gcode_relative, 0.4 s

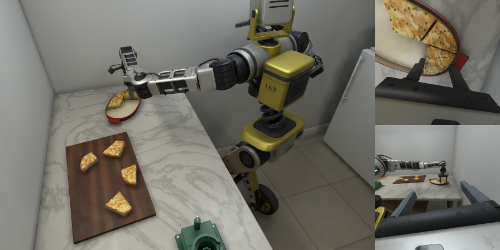R 314 -199 289, 31 95 -7, 94 -30 17, 110. L 550 324 34, 0 0 -100, 79 -62 0, 60. Base. Camera -505 843 760, 59 -50 -64, -64 -77 0

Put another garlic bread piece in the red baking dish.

T2 G91 G1 X0.0 Y0.0 Z-0.3 A0.0 B0.0 C0.0 S66.6
